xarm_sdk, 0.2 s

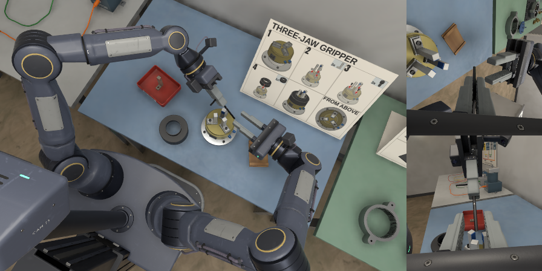R 406 -218 1121, 23 97 -8, 97 -23 1, 28. L 424 -143 1138, -17 -74 -65, -16 -63 76, 4. Base. Camera 120 -241 1915, 23 12 -96, 46 -89 0
right.set_servo_cartesian([405.8, -218.0, 1121.0, 173.6, -85.4, 83.1])
right.set_gripper_position(214)
left.set_servo_cartesian([424.4, -143.0, 1138.0, 130.5, -0.6, -13.3])
left.set_gripper_position(34)
base.move(0.0, 0.0, 0.0)

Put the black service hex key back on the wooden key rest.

right.set_servo_cartesian([410.3, -199.8, 1120.2, 173.3, -85.5, 83.5])
left.set_servo_cartesian([424.4, -142.8, 1137.7, 130.6, -0.7, -13.4])
left.set_gripper_position(1)
base.move(0.1, 0.0, 0.0)
